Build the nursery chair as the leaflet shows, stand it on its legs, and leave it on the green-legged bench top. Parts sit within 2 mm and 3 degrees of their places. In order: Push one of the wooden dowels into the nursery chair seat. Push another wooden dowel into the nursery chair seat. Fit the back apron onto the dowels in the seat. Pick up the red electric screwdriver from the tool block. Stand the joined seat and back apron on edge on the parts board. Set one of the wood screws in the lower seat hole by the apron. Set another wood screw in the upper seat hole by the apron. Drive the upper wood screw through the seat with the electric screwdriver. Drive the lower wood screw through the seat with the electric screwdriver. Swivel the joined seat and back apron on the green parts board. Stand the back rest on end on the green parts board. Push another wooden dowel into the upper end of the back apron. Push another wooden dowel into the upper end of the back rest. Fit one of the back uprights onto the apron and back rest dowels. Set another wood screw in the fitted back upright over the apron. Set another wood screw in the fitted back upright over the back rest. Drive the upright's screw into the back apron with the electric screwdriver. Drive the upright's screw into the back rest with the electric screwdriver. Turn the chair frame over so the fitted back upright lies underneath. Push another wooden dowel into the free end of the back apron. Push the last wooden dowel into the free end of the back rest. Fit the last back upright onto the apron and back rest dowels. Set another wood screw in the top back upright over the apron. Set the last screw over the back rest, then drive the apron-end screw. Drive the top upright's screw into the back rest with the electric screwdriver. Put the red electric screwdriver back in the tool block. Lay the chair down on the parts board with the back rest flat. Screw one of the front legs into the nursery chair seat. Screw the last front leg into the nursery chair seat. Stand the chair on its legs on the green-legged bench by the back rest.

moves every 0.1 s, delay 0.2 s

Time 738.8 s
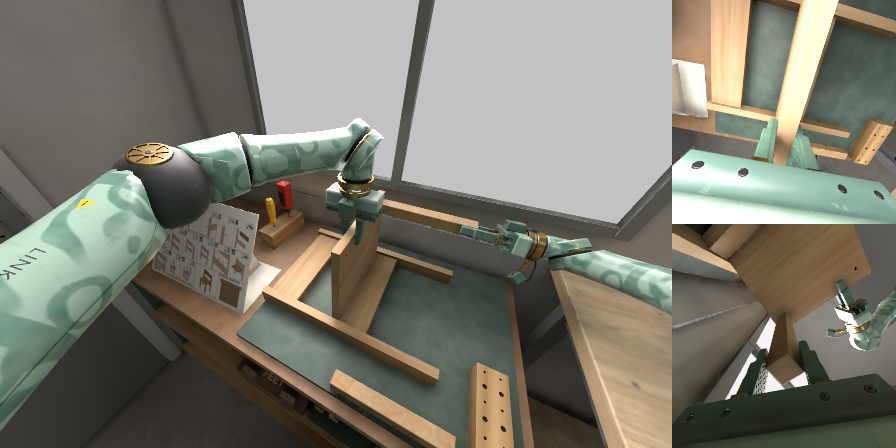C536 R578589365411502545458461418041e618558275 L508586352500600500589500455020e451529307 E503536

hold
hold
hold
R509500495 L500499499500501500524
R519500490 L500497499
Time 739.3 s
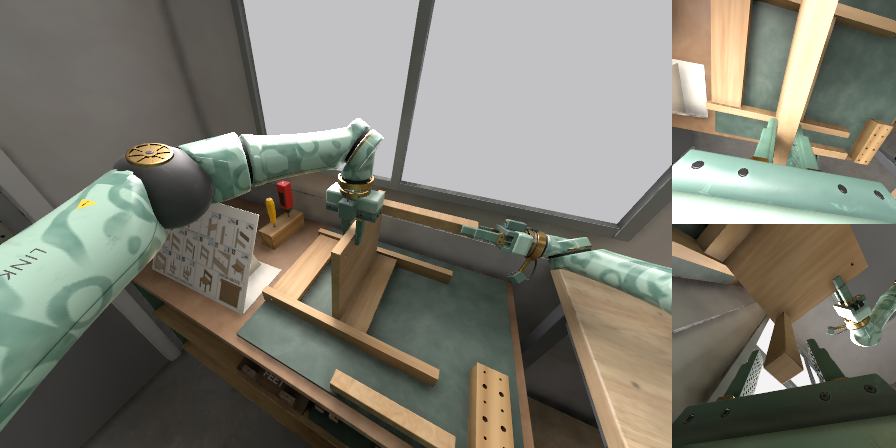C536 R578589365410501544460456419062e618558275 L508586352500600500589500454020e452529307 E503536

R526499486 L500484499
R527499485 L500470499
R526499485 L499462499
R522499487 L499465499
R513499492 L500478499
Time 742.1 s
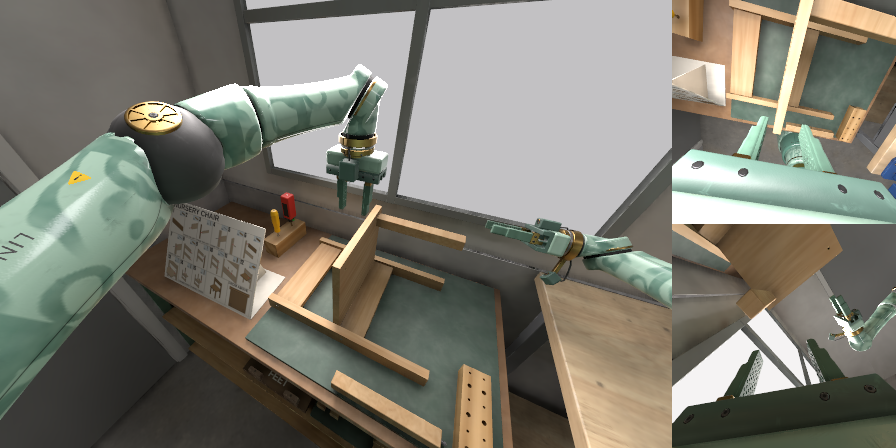C536 R594586363410502544459458419062e619562274 L508567357500600500589500454044e459520304 E503536

R500481500e492483502 L500481500e506482495
R499482500e492484503 L500481499e507483495
R499484500e491486503 L500483500e506485495
R500488500500500501500e487488506 L499488500e505487497
Re489494505 L499495500e503493499
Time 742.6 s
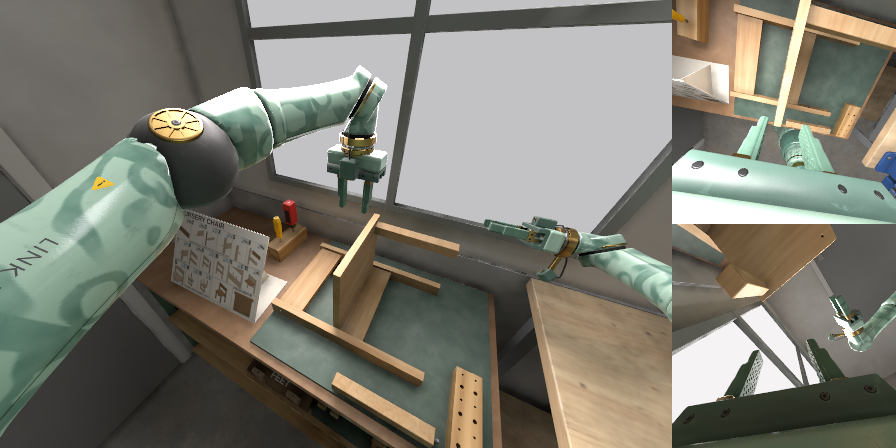C536 R594586366410502544459457419062e616564278 L509568360500600500589500454044e463521304 E503536

hold
L500500500
hold
hold
L501511491500494500503
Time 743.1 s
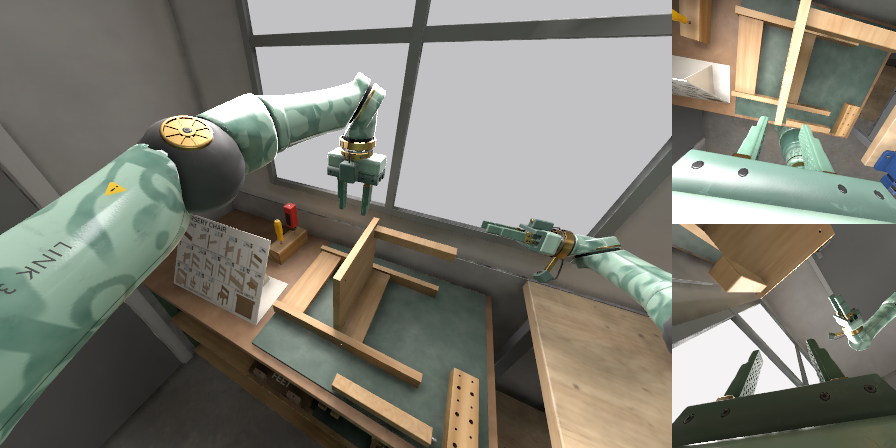C536 R594588366410501544460457419062e612565281 L509570361500600500589500454044e464521304 E503536

L503525482500488500500
L505536474500483500500
L506540471500480500500
L507542469500479500500
L507543468500479501500
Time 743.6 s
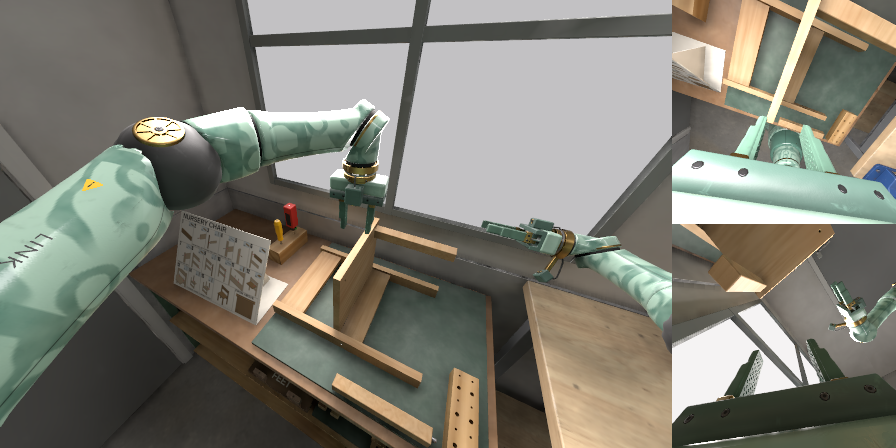C536 R594588366410501544460457419062e612565281 L511581353500600500596500471047e457522307 E503536

L507543468500479501500
L506543469500478500500
L506543469500478500500
L507543469500479500500
L507543469500479500500
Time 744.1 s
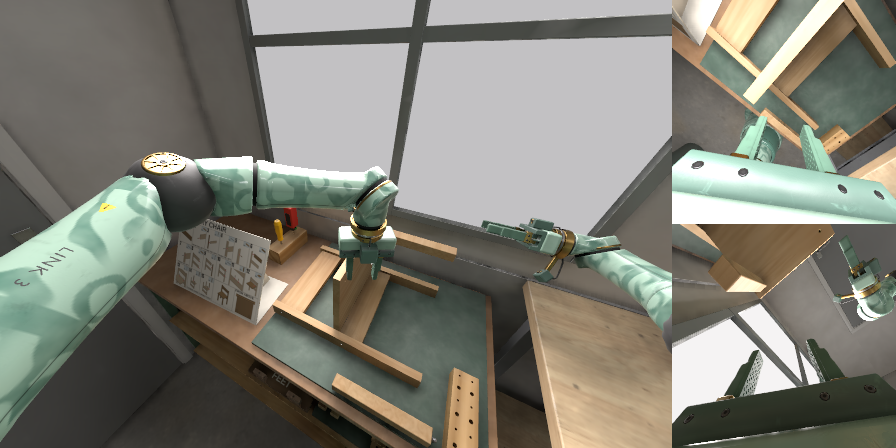C536 R594588367410501544460457419062e612565281 L515604338500600500600500509047e450532310 E503536

L507543469500478500500
L507543469500478500500e504533498
L507543469500479500500
L507543470500479500500
L507543470501479500500
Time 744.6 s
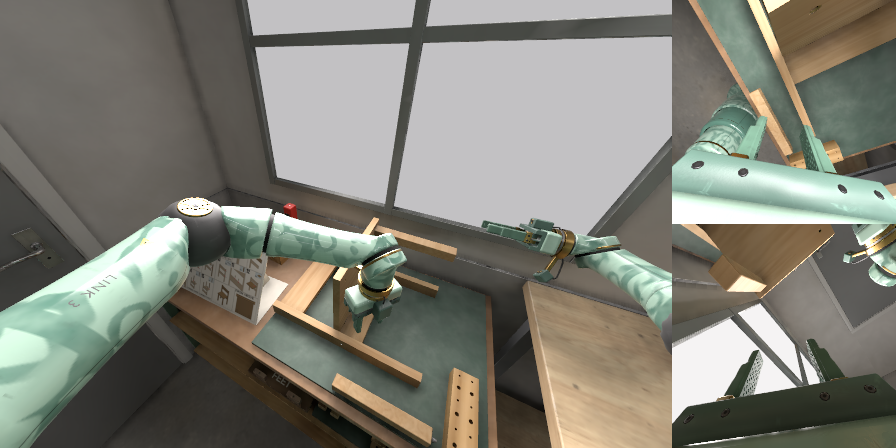C536 R594588367410501544460457419062e612565281 L519628321500600499589501546047e452547310 E503536

L508543469501479500500
L508543469500479500500
L508543469500478500500
L507542471500479500500
L506535475500483500500
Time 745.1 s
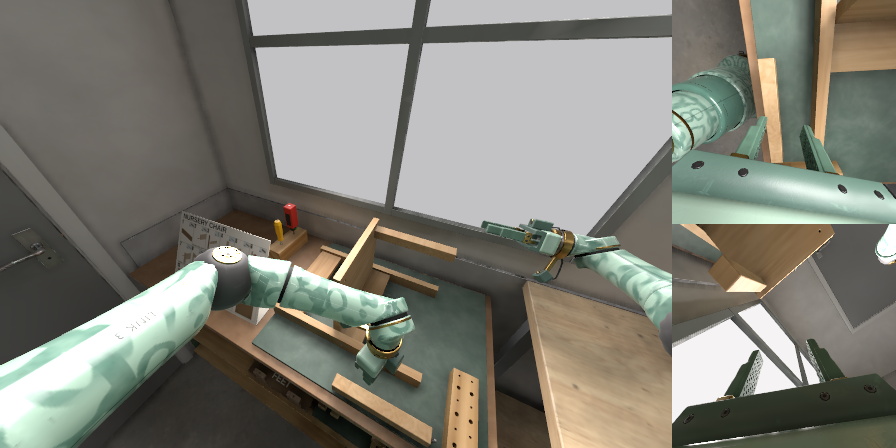C536 R594589367410501544460457419062e611565281 L523651306499600499565501576047e457565306 E503536

L504527481501486500500
L503516488501491499500
L501507494
L500502498500499500500
hold
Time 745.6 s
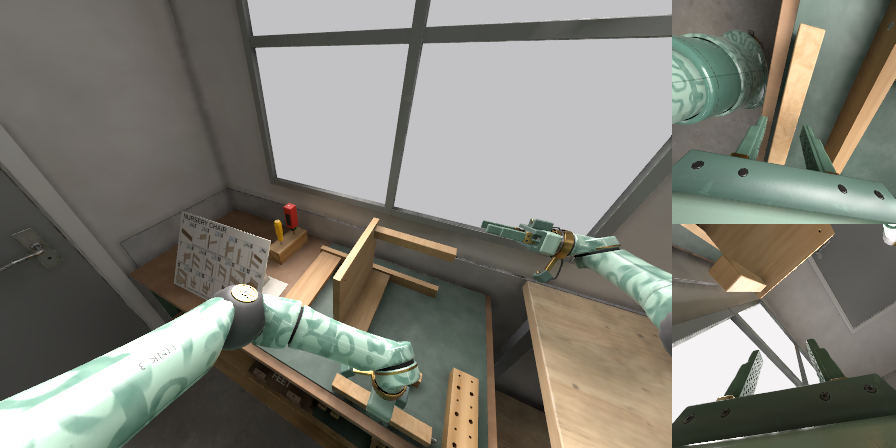C536 R594588367410501544460457419062e611565281 L525666295500600499544501590047e461579299 E503536

hold
hold
L501508503
L502517505499501500500
L502521504
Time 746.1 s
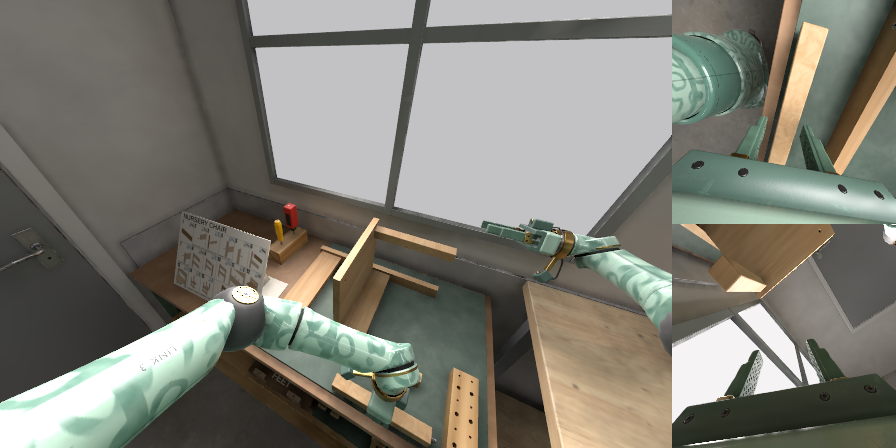C536 R594588367410501544460457419062e611565281 L526667295500600499544501590047e461580298 E503536

L502520502
L501520500
L500518499
L500511500
hold
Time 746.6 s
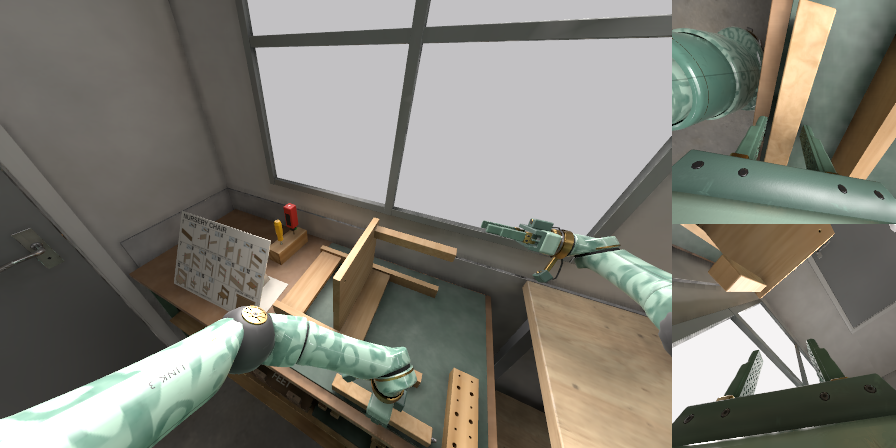C536 R594588367410501544460457419062e611565281 L526678297499600498545502589047e464586293 E503536

hold
L499499499500500500460
L499499500500500500460
L500500500500500500462
L500500500
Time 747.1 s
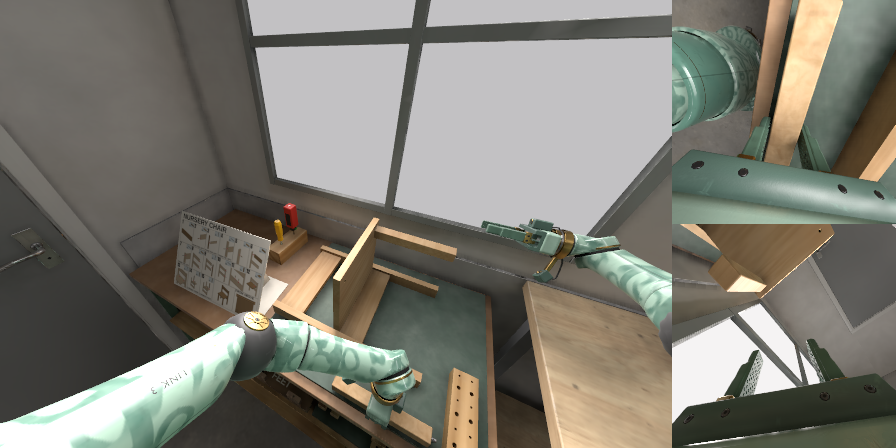C536 R594588367410501544460457419062e611565281 L526680297499600498545502589032e465587292 E503536

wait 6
L500501500
hold
hold
hold
R497503495505500498494 L500487500
R493506488511499495500 L499474500
R490508481517497493500 L499465499
R487511477522496491500 L500464499500501500500
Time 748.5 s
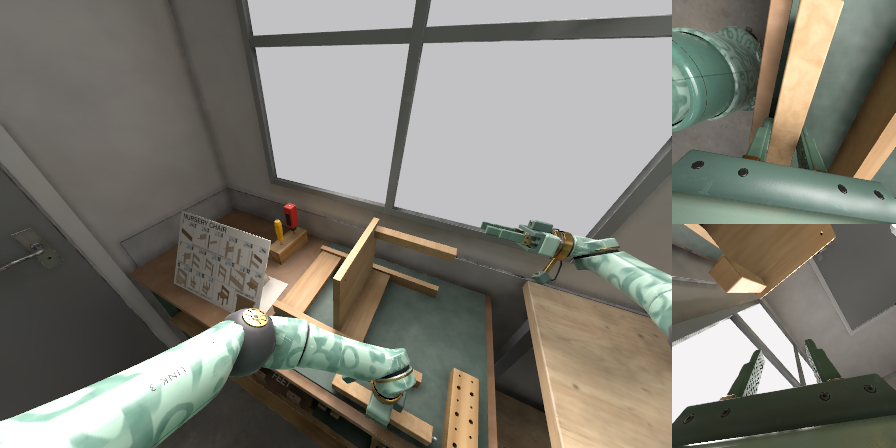C536 R593589365410501544459462417056e613565280 L526676297499600498545502589032e465586293 E503536

R485513475525496490500 L499468501500507500500
R485514475526496489500 L499473503499514500500
R485514474525496489500 L499479505499521500500
R484513474526496489500 L499483507500526500500
R484513473526496490500 L499485507500529500500
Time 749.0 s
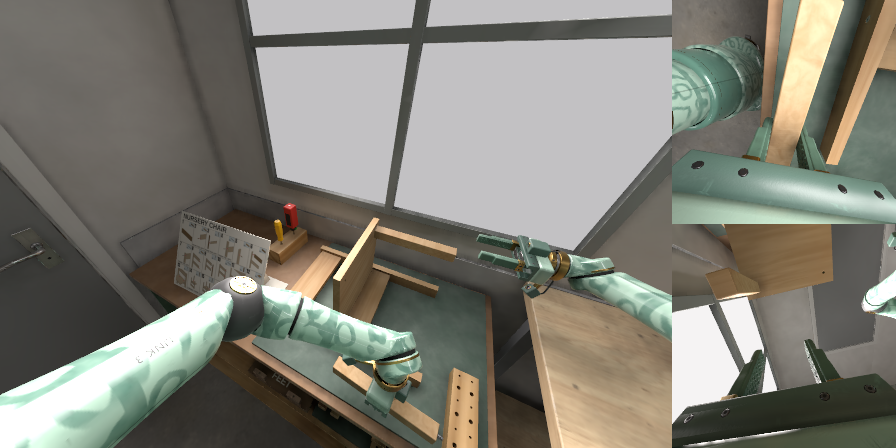C536 R586596353407499537463506407056e621569268 L526660298500600498557502582032e461576300 E503536

R484514474526496490500 L499484507500529500500
R485514474526496491500 L499484507500529500500
R484514474526495491500 L499484508500529499500
R484514474527495492500 L499484507499529499500
R484514474527496493500 L498484507499529500500
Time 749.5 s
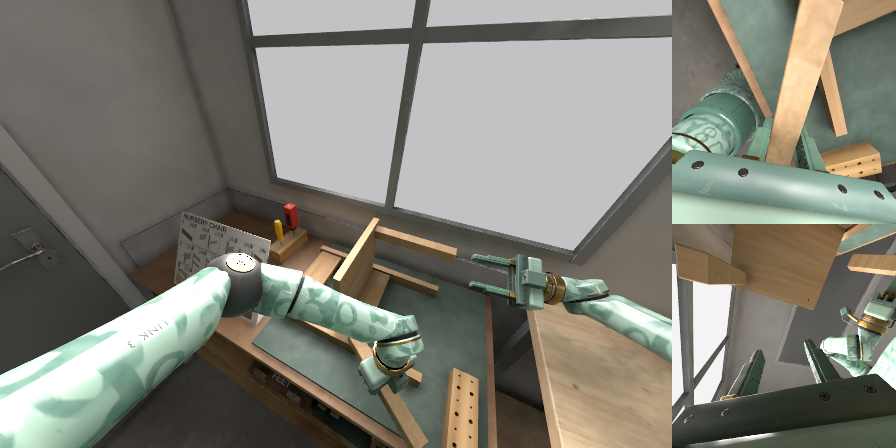C536 R578603340404499530474554419056e625572258 L526653302499600499590501543032e461567304 E503536

R484514474527496494500 L499485508500529500500
R485514474527496494500 L499485508500529499500
R485514474528496494500 L499484507500529499500
R485514474527496494500 L498484507500529500500
R485513474526496494500 L499484507500529500500
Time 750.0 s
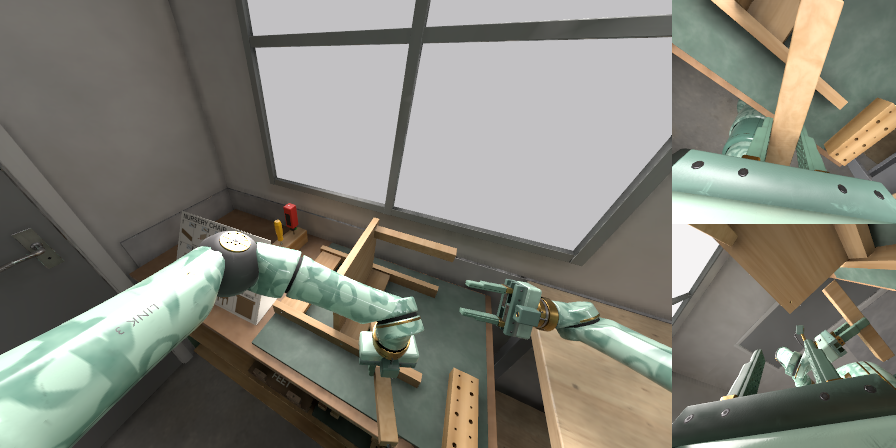C536 R570610326402497521488588454056e626576251 L525645306500600499600500491032e461559307 E503536

R486513476525496494500 L499484507499529500500
R488510481521496495500 L499484507499529500500
R491508486515497497500 L499484508500529500500
R495504492508499498500 L499484508500530500500
R498502496503500499500 L499484507500530500500
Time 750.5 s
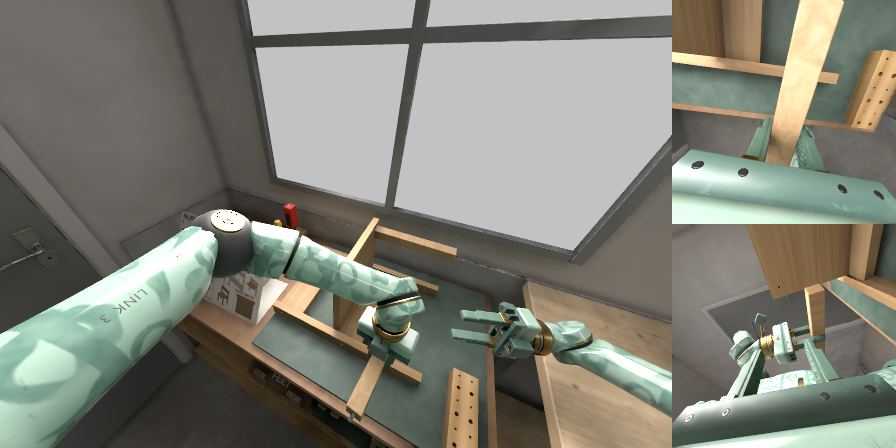C536 R563617314401499514498600495056e627579246 L525637310499600499581500441032e461550308 E503536

L499484507499529499500
L499485507499529499500
R499499500500499500500 L499484508500529500500
L499484507500529500500
R500499499 L500484507500529500500
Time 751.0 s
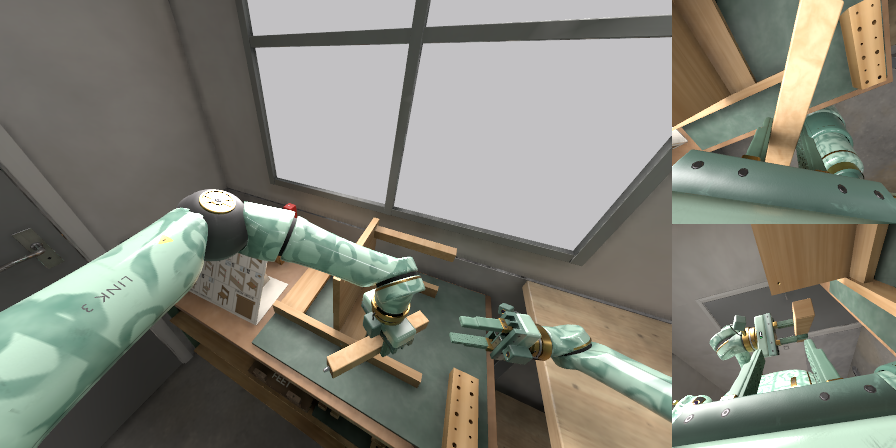C536 R562618313401499513499600500056e627579245 L524629314499600500539500408032e460543309 E503536

L499485506499527500500
L499488505499522500500
L499491504500515500500
L500495502500509500500
L500497500500504500500
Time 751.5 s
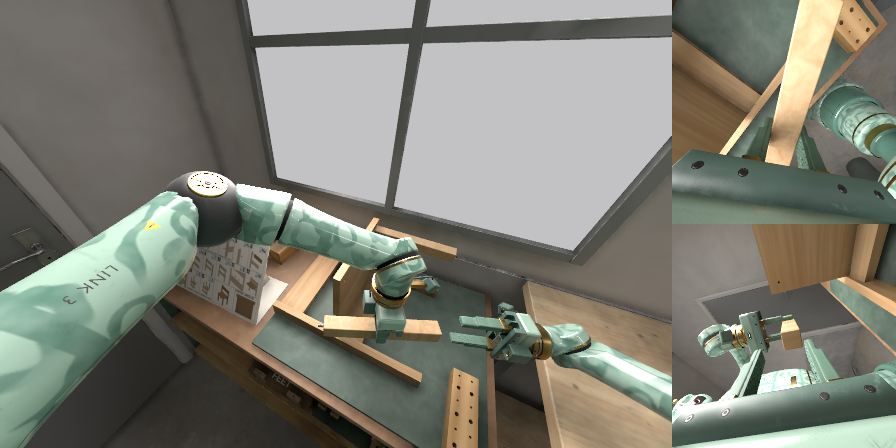C536 R562618313401499512499600500056e627579245 L524622317499600500494500400032e459537309 E503536

hold
L499499500500501500500
L499499500
hold
L500499499
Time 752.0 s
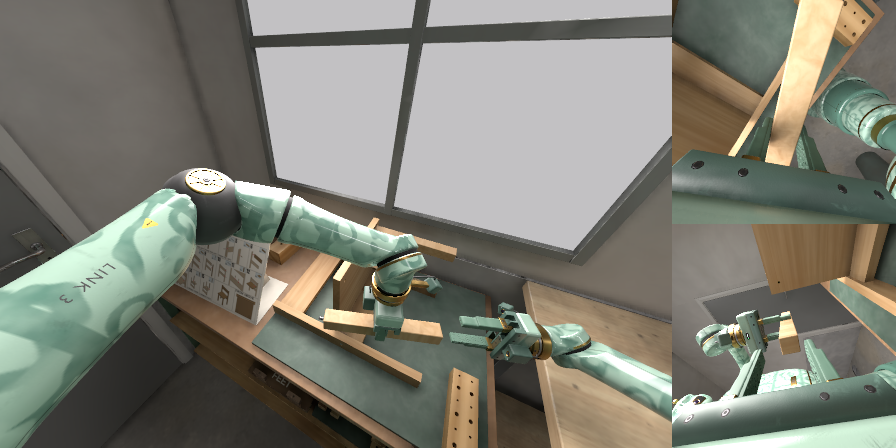C536 R562618313401499512499600500056e627579245 L524621318499600500487500401032e459536309 E503536

hold
L500499499
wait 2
R490503497
R481506494499499501500
R476506495
R476503498
R476501500
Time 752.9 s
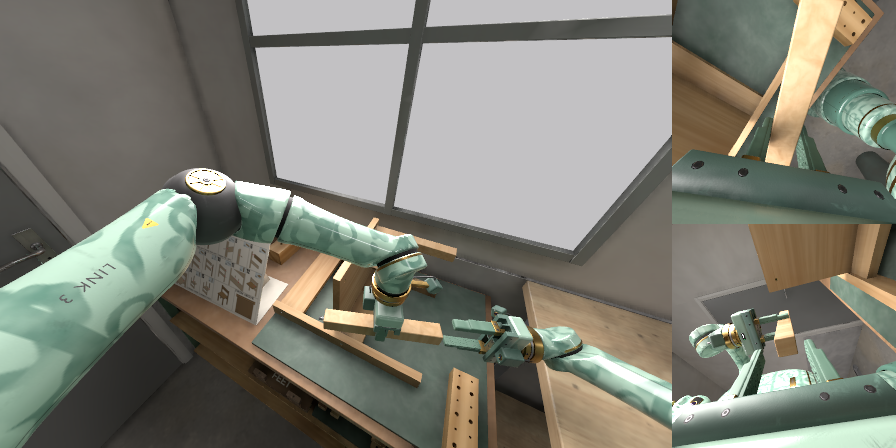C536 R557619311401498512498600499056e626581245 L524621317499600500487500401032e459536309 E503536

R477500501
R478500502
R479499502
R487499501
hold
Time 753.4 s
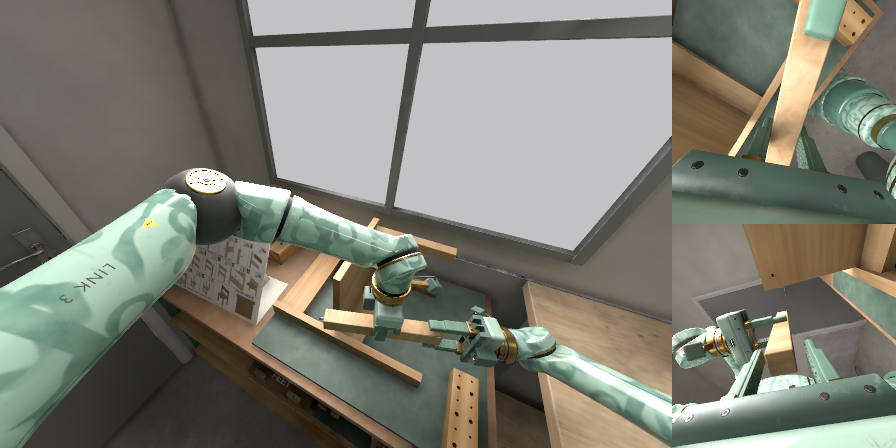C536 R545620312401498511498600499056e623584246 L524621317499600500487500401032e459536309 E503536

hold
R500500500500500500460
R500500500500500500460
R499500499500500500460
R500500499500500500468 L500498499
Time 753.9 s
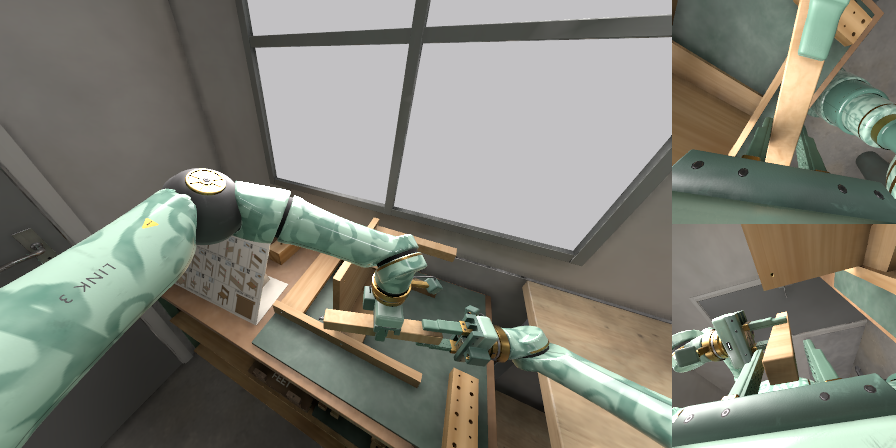C536 R543620312401498512498600499038e622585247 L524621317499600500487500401032e459536309 E503536

hold
hold
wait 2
L500499499500500499520
hold
R499499500500500500500 L500499500500500500500
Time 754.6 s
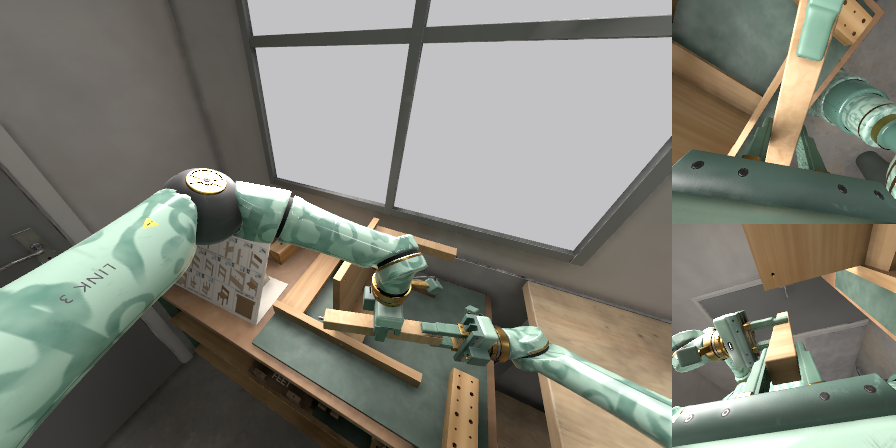C536 R543619312401498512497600499032e622586247 L524621317499600500487500401032e460536308 E503536

hold
L499492500
R500498499 L499477499
L499465502500498500492
L498462506500494500500
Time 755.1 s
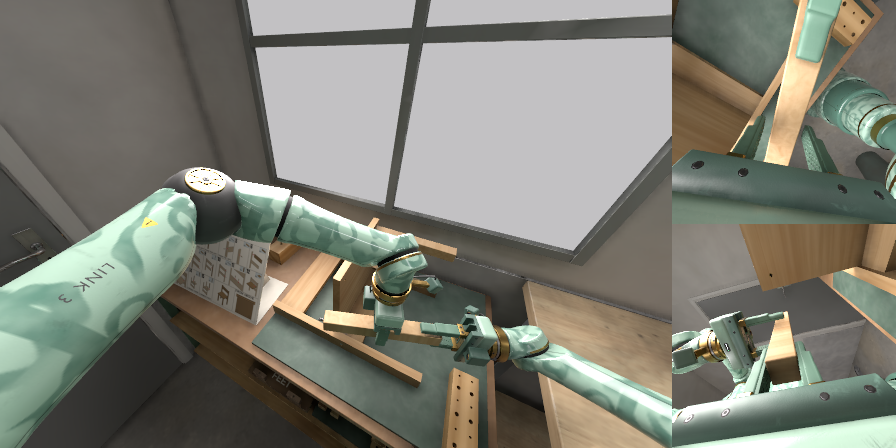C536 R543620312401499512499600499032e622585247 L524620317499600500487500401052e459535308 E503536

L495470514500487500500
L492484524500480500500
L489494532500474500500
L488497535500472500500
R501491500501503500500 L488496535501471500500
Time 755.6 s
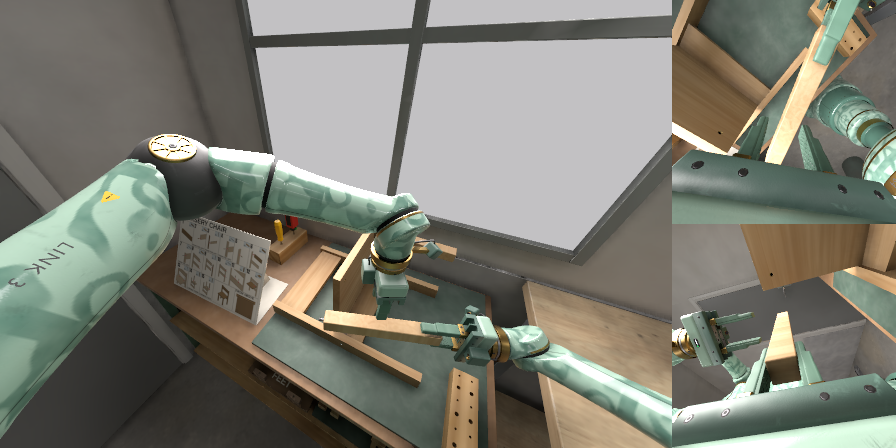C536 R543620312401499512499600499032e623585247 L522604323500600500505500400044e456527308 E503536

R505477501502508500500 L489495534501471500500
R515474501503514499500 L489495534501470500500
R527483500504518499500 L489496534501471501500
R529500500505518499500 L489497535501471501500
R520517501504515499500 L490496534501472500500
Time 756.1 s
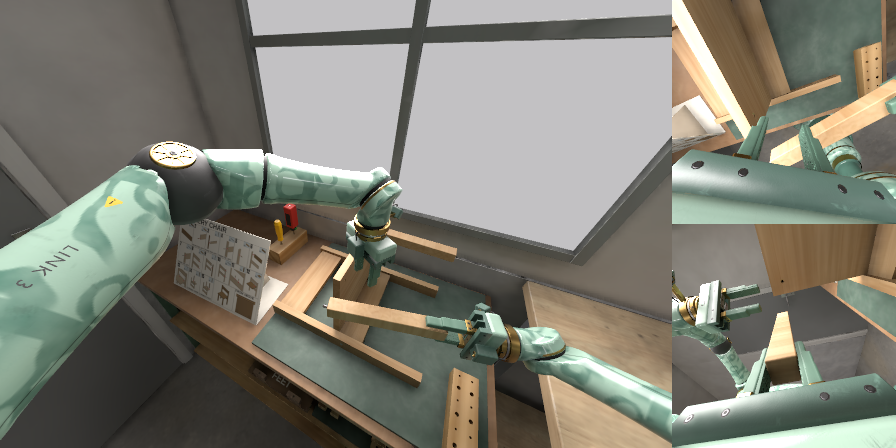C536 R546613313403500523500600501032e627581241 L516603342500600500555500416044e454529309 E503536

R510522501502510499500 L490496530501476500500
R504515501501506500500 L492497523501482500500
R501506500 L495498514501488500500
L498499507501494500500
L499499502500498500500
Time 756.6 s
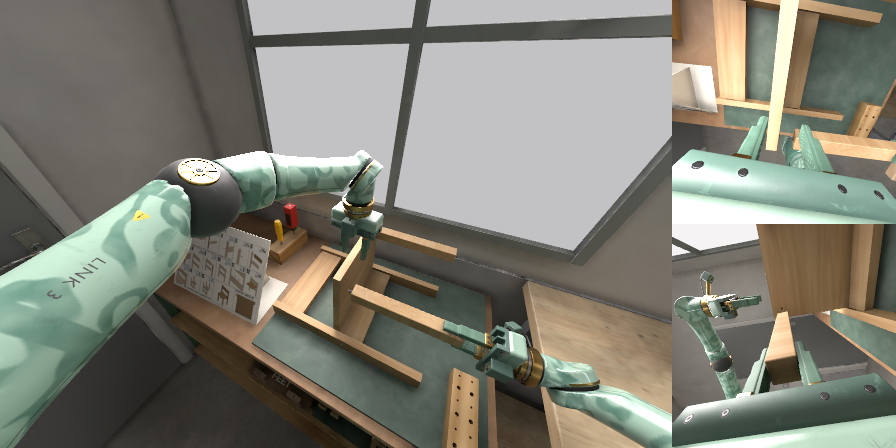C536 R555619313411501546504600505032e629580231 L510601358500600500586500449044e460533308 E503536

R499499499501500501500
hold
L500500500
R500499500
hold
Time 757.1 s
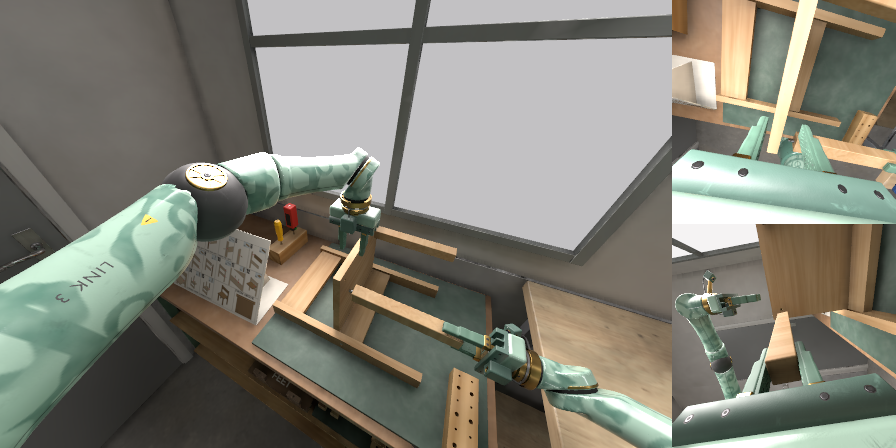C536 R555619313411500546504600506032e628581231 L509601360500600500589500454044e461534308 E503536

L500505501
L499515503
L499522504
L500525503
L500526500501500499500
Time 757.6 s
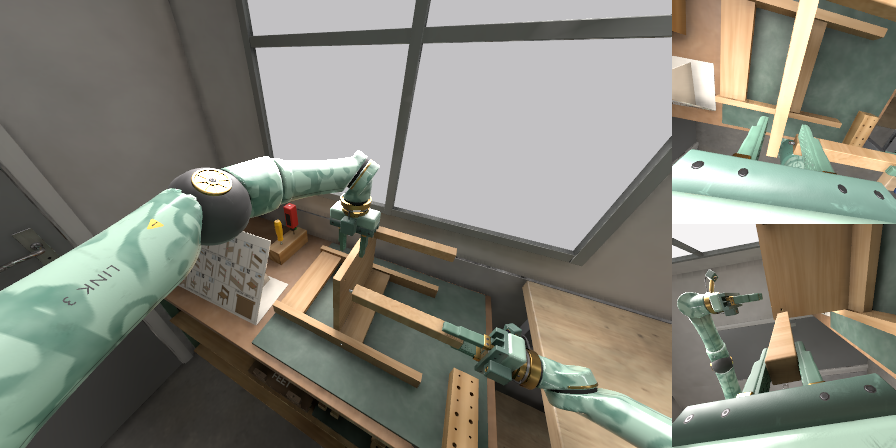C536 R555619313411500546504600506032e628581231 L509604361500600500589500454044e462536308 E503536

L500526499
L499519500
L500509500
hold
hold
